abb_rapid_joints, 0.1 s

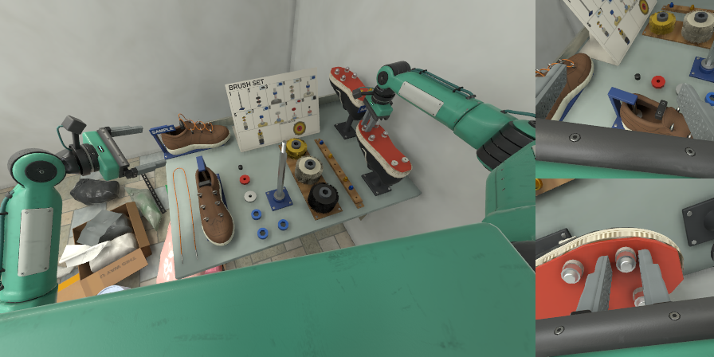R joints 66 54 -71 66 77 -83 103, 675 -512 194, 2 -1 -100, 100 -3 2, 27. L joints 10 35 2 124 74 -70 137, 550 231 353, 55 -71 -44, -83 -47 -29, 110. Torso joints 787. Base. Camera 125 -13 765, 54 -10 -83, -18 -98 0
T_ROB_R: MoveAbsJ [66.1,53.7,-71.3,66.3,77.0,-82.6,102.6], vmax, fine, tool0;
T_ROB_R: g_MoveTo 27.4;
T_ROB_L: MoveAbsJ [10.4,34.9,2.0,124.2,73.6,-69.9,136.6], vmax, fine, tool0;
T_ROB_L: g_MoveTo 110.0;
Set_torso [786.7];
Set_base [0.0,0.0,0.0];

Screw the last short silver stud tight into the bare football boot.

T_ROB_R: MoveAbsJ [66.8,53.6,-72.3,66.1,77.6,-82.6,71.7], vmax, fine, tool0;
Set_base [0.0,-0.2,0.0];
